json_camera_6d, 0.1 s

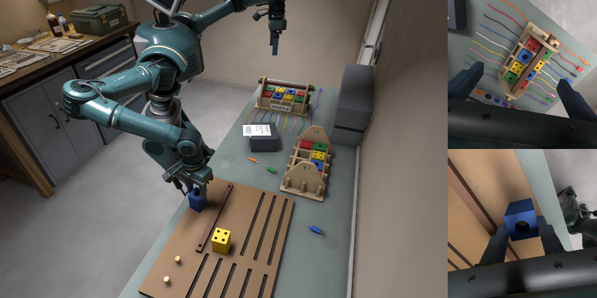R -87 140 872, 3 76 65, -82 -35 45, 43. L 219 -450 1194, 3 76 65, 5 -65 76, 110. Base. Camera 1599, -3 -76 -65
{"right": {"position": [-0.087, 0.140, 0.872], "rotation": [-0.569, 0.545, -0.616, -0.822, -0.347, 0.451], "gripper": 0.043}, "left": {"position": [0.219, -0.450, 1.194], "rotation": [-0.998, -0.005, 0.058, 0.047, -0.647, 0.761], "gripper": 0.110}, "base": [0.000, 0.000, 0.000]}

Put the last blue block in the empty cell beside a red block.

{"right": {"position": [-0.087, 0.139, 0.871], "rotation": [-0.569, 0.545, -0.616, -0.822, -0.347, 0.452], "gripper": 0.033}, "left": {"position": [0.219, -0.450, 1.194], "rotation": [-0.998, -0.005, 0.058, 0.047, -0.647, 0.761], "gripper": 0.110}, "base": [0.000, 0.000, 0.000]}
